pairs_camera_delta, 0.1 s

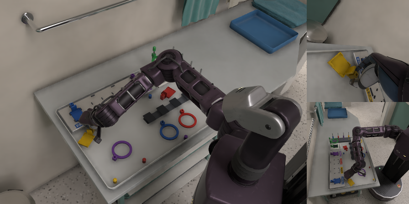R -235 98 1076, 4 44 90, -92 -33 20, 15, tips 13 20 105, 13 59 106, 6 37 63, -8 34 55, -18 33 50. Base. Camera 1684, 7 -65 -76

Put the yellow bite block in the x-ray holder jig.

position x=+0 y=+0 z=+0 rotation rx=+0.0 ry=-0.1 rz=+0.0 grip=-1 thumb thumb_x=+0 thumb_y=+3 thumb_z=+0 index index_x=+0 index_y=-3 index_z=+0 middle middle_x=+0 middle_y=+0 middle_z=+0 ring ring_x=+0 ring_y=+0 ring_z=+0 little little_x=+0 little_y=+1 little_z=-1 | base forward=+0 left=+0 turn_left=+0.0
